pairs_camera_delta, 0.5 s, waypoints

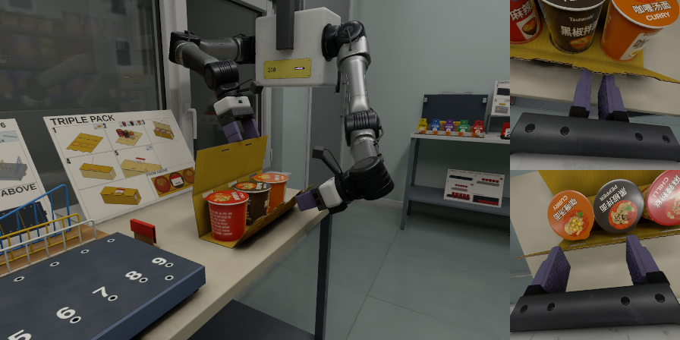R -29 -89 825, 35 94 1, -53 20 -82, 72. L 121 77 767, -75 35 57, 53 -20 82, 13. Base. Camera 321, 0 -97 -24

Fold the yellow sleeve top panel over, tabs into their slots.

R: position x=+0 y=+48 z=+13 rotation rx=+1.0 ry=-0.4 rz=+1.7 | L: position x=+8 y=+9 z=-2
